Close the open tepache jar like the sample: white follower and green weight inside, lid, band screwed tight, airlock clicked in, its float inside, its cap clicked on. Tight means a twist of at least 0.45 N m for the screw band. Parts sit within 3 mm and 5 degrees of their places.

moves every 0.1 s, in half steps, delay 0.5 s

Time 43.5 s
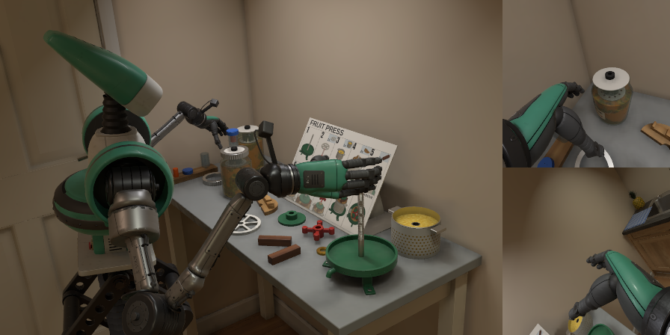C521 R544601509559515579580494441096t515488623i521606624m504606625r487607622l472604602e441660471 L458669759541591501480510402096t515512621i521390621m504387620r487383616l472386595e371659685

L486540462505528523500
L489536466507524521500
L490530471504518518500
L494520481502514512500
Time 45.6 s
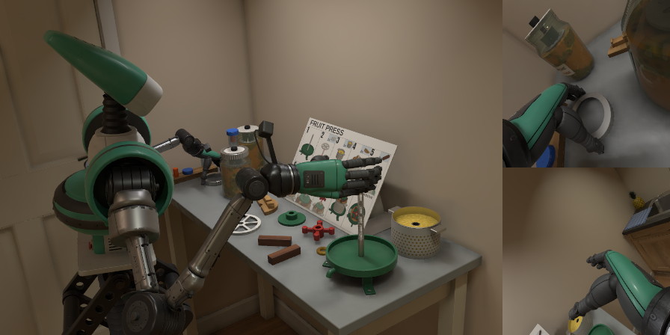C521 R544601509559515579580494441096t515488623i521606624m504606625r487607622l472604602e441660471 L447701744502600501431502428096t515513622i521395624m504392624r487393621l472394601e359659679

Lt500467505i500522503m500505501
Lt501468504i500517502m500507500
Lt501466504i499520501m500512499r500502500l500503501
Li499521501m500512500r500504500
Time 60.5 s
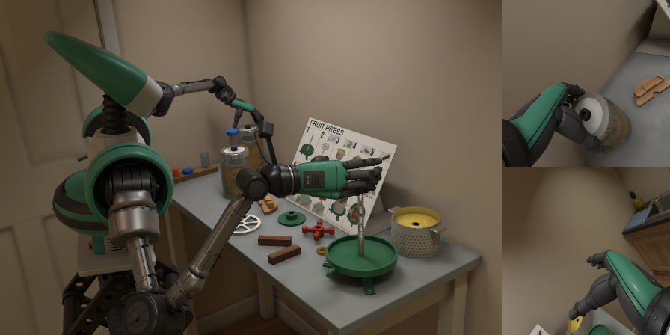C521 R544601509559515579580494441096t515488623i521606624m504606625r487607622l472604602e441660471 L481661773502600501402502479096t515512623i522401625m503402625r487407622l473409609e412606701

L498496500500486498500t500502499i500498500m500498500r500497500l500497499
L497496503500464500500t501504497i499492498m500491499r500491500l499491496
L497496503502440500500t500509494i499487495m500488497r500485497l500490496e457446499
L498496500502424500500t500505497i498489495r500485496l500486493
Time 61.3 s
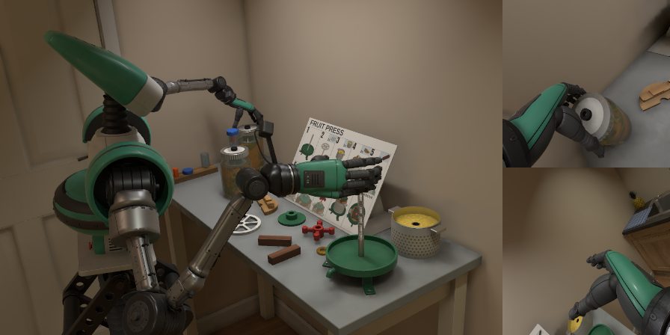C521 R544601509559515579580494441096t515488623i521606624m504606625r487607622l472604602e441660471 L481661773502600501408502460096t515519619i522394624m504394625r487399622l473405607e406602702

L502498500500400502500t499502499i500510505m500510504r500508504l500508505e595496457
L504500499500398502500t499495502i500513504m500513503r500512503l500512507e575536478
L502502500502406502500t499488506i500512503m500512502r500513502e560562495
L502502500500422502500t500487506m500510500r500511500l500503502
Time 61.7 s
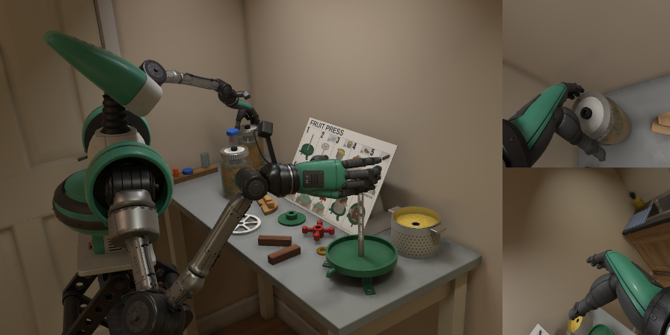C521 R544601509559515579580494441096t515488623i521606624m504606625r487607622l472604602e441660471 L481661773502600501445502416096t516522618i521387620m504387622r487387618l473393600e407587698

L500504498500450500500t500488504i499500500m500505500r500506500l500502501e533556499
L501502496500478500500t501497501i499501500m500499500r500505500l500503501
L499502496500492500500t502479505i499512502m500505500
Lt502461505i500524502m500512500
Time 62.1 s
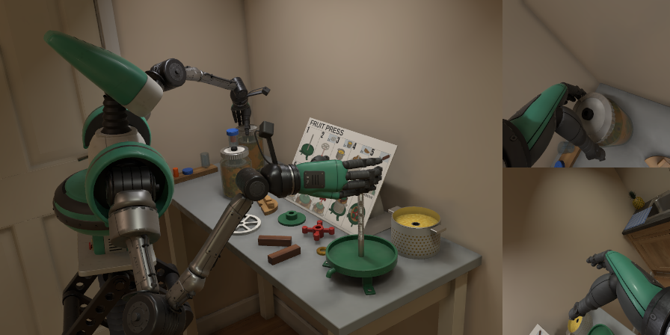C521 R544601509559515579580494441096t515488623i521606624m504606625r487607622l472604602e441660471 L480660773500600502512502401096t515520619i521399625m504398625r487396621l472401605e424585690

Lt503447501i499531501m500517499
L500504500498508500500t502448501
L499506504500532502500i499531501e461478519
L499508504500562502500m501518500r500501500
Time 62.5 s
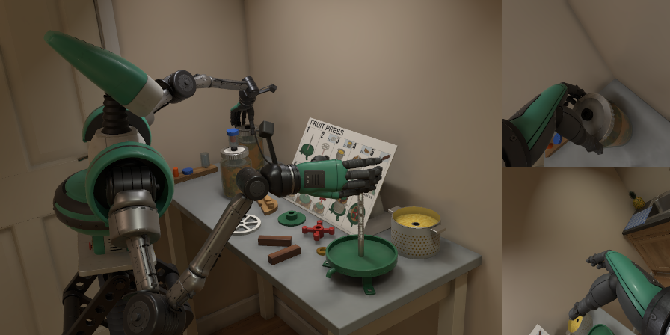C521 R544601509559515579580494441096t515488623i521606624m504606625r487607622l472604602e441660471 L480660773499600503541503409096t514514622i521400625m504401625r487405621l472405607e431595689

L499510504500588500500t501450501m501517500
L499514504500600500500
L500516502500598500500
L500518502500594500500
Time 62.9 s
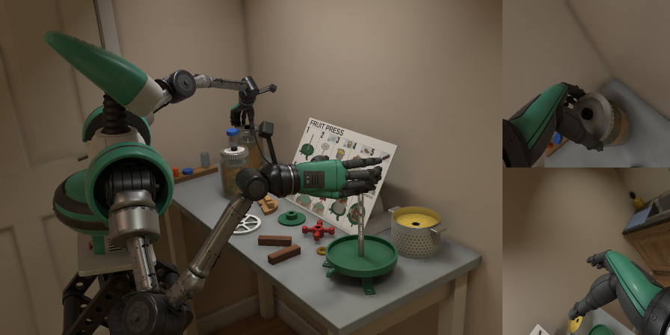C521 R544601509559515579580494441096t515488623i521606624m504606625r487607622l472604602e441660471 L480660773499600502538502408095t515511623i521401625m503401625r487406621l472406607e431595689

L500520502498588500500r500506500
L500520502498580500500
L498518502500556500500
L498518502500526500500r501500500
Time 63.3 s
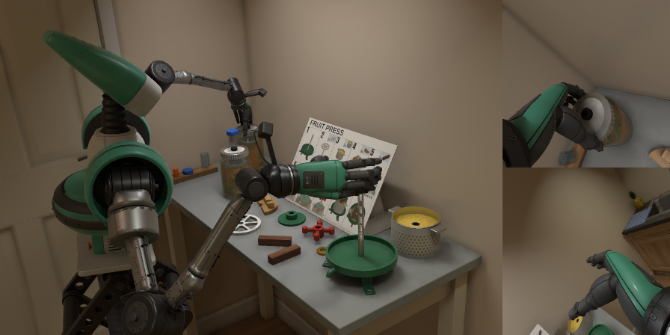C521 R544601509559515579580494441096t515488623i521606624m504606625r487607622l472604602e441660471 L481661773500600503479503402095t515511623i521401625m504401625r487407621l472406607e415588696

L498518502500508500500
hold
Lt502451501r500504501
hold
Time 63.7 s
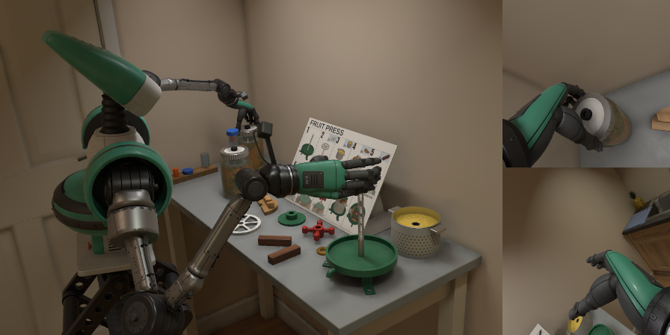C521 R543601509559515579580494441096t515488623i521606624m504606625r487607622l472604602e441660471 L481661773502600502429503430095t514511623i521401625m504401625r487408621l472406607e402596702

L498520500498510500500
L498522500498522500500m500518499r500506500
L498524500500534502500
L500524500500540502500
L500524500498542500500t503448500i500529501m501515500r501502500
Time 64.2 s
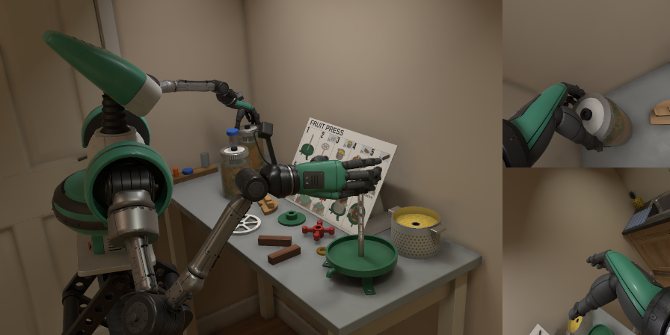C521 R544601509559515579580494441096t515488623i521606624m504606625r487607622l472604602e441660471 L481661773502600502424503435095t514511623i521401625m504401625r487407621l472406607e400599702

L500524500498538500500
L500524500498526500500
hold
L500524500t503448500r501504500
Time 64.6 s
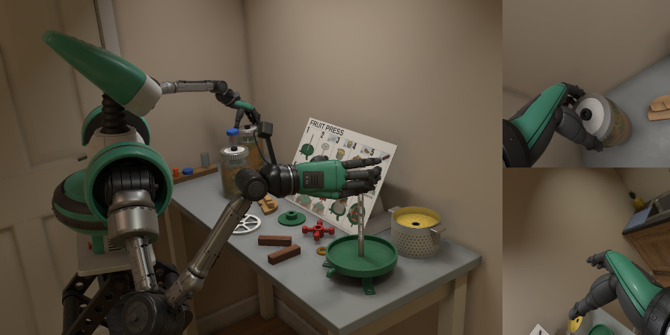C521 R544601509559515579580494441096t515488623i521606624m504606625r487607622l472604602e441660471 L481661773503600502417503445095t514511623i521401625m503401625r487408622l472406607e401601703

hold
Lt503453501i499527502m501514500
L500516500t501479504i500512502m500506501r500502500
L500504502500498502500t500501500i500499500m500500501r500499500
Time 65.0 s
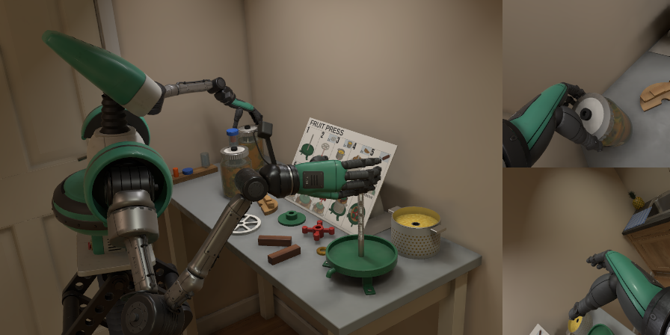C521 R544601509559515579580494441096t515488623i521606624m504606625r487607622l472604602e441660471 L481661773503600501406503466095t514510623i521401625m504401625r487407621l472406607e406605702

L502500502t500501499m500499500r500499500l500499500
L500500500500496500500t500501499i500498500m500498500r500498500
L500500500500494500500t500500499i500498500r500497500l500498499
L500498498500490500500t500502498i500497500m500496500r500495500l500496498
L500496498500474500500t498508495i500489495m500489496r500490500l500492496
L496496501500450500500t501508496i500491495r500484497l500492496
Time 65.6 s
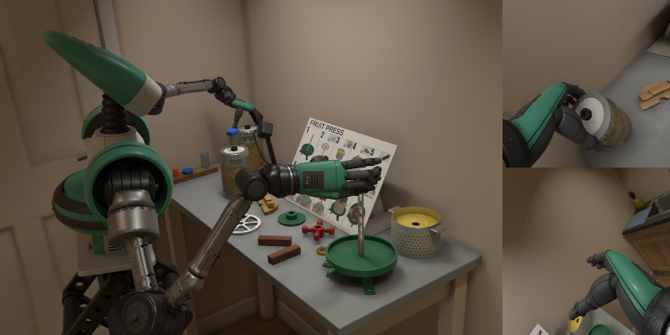C521 R544601509559515579580494441096t515488623i521606624m504606625r487607622l472604602e441660471 L481661773502600501406503467096t513512623i521400625m504400625r487407621l472406607e406605702

L498498500502432500500t502505498r500486496l500488493e480454494
L498500500502424500500t503500500i500497497
L498498500500422500500t502497502l500494496
L500498502500424500500i500498498l500496497
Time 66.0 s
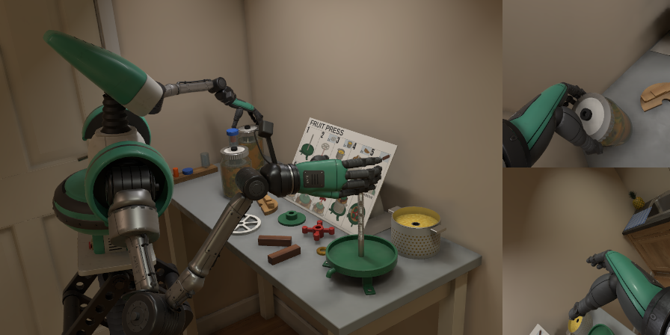C521 R544601509559515579580494441096t515488623i521606624m504606625r487607622l472604602e441660471 L481661773502600501407502462096t513514621i521396625m504398625r487404621l472405607e404604703

L500498502502432500500t500500501i500506503m500502502r501502502l500505504
L500500500502456500500t500495503i500509505m500508504r501508504l500510506
L500500500500480500500t500490505i500511505m500511504r500511504l500509506
Lt500487505i500511502m500512502r500512502l500507504
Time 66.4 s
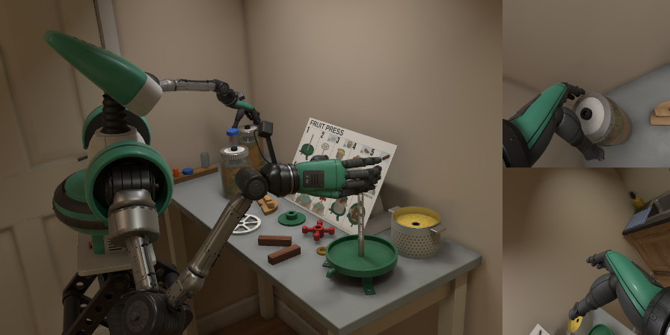C521 R544601509559515579580494441096t515488623i521606624m504606625r487607622l472604602e441660471 L481661773501600502431502427096t514521618i521390622m504388622r487388618l472393600e401596702

L500500500500498500500t500492502i500506500m500511500r500511501l500504502
L500502500500498500500t500488503i500505501m500501500r500504500l500502501
L500502500500498500500t500469505i499514504m500503501r500501500
L500500500500498500500t501449501i499525504m501509501
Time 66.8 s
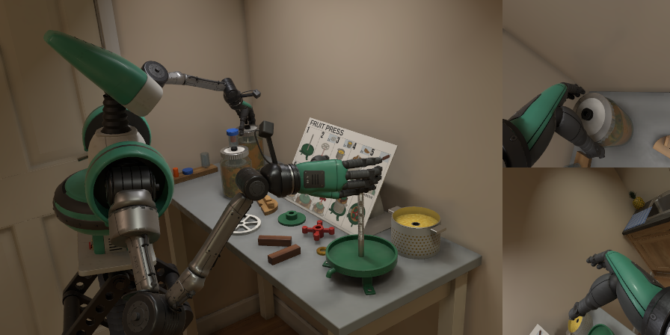C521 R544601509559515579580494441096t515488623i521606624m504606625r487607622l472604602e441660471 L481661773501600503470503405096t515519620i521393623m504390623r488389619l472395602e409588697

L500502502500502500500t502447500i499529504m501511501
L501514504500516500500t502445499i499534502m501516499r500502500l500501500
L499524506500530500500i498535501m501517499r500504500l500503501
L499524506498542500500t503446499r500504500
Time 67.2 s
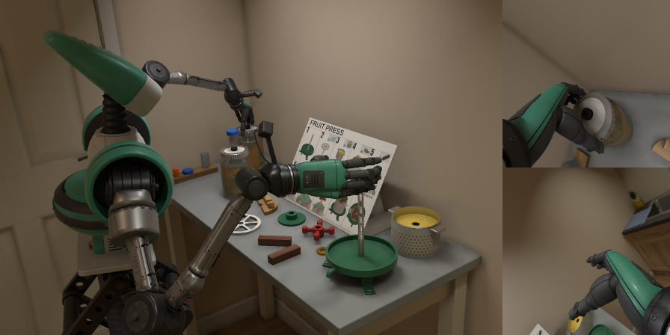C521 R544601509559515579580494441096t515488623i521606624m504606625r487607622l472604602e441660471 L481661773501600503473503404096t515513622i521399625m504401625r488403622l472403606e410588697

L499524504498550502500
L501522504500554502500t500445499r500507501
L502522502500554500500t495445499
L500522502500548500500t492445499m504516500r501506500
